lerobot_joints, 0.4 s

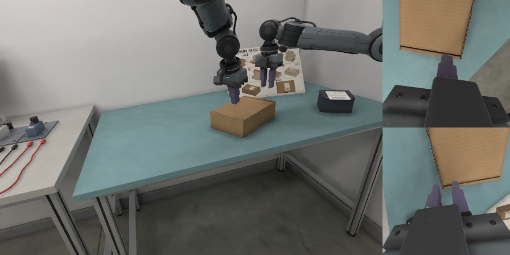R joints 3 3 -21 105 11 -107 -76, 423 -134 162, 0 0 -100, 100 -7 0, 24. L joints 63 31 -91 93 -59 -16 48, 454 67 151, 5 -29 -96, -99 8 -7, 0. Torso joints 593. Base. Camera 51 711 408, 64 -64 -43, -73 -67 -10
{"right_j1.pos": 2.7, "right_j2.pos": 2.5, "right_j3.pos": -20.8, "right_j4.pos": 104.6, "right_j5.pos": 11.2, "right_j6.pos": -106.8, "right_j7.pos": -75.7, "right_grip.pos": 26, "left_j1.pos": 63.3, "left_j2.pos": 30.8, "left_j3.pos": -91.4, "left_j4.pos": 92.6, "left_j5.pos": -58.9, "left_j6.pos": -16.2, "left_j7.pos": 48.4, "left_grip.pos": 0, "t1.pos": 593.4, "forward.pos": 0.0, "left.pos": 0.0, "turn_left.pos": 0.0}

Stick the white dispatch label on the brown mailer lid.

{"right_j1.pos": 3.0, "right_j2.pos": 2.3, "right_j3.pos": -20.9, "right_j4.pos": 104.3, "right_j5.pos": 11.2, "right_j6.pos": -106.6, "right_j7.pos": -75.6, "right_grip.pos": 26, "left_j1.pos": 63.5, "left_j2.pos": 30.9, "left_j3.pos": -91.4, "left_j4.pos": 92.4, "left_j5.pos": -59.0, "left_j6.pos": -16.1, "left_j7.pos": 48.2, "left_grip.pos": 0, "t1.pos": 593.4, "forward.pos": -46.0, "left.pos": -9.9, "turn_left.pos": -7.3}
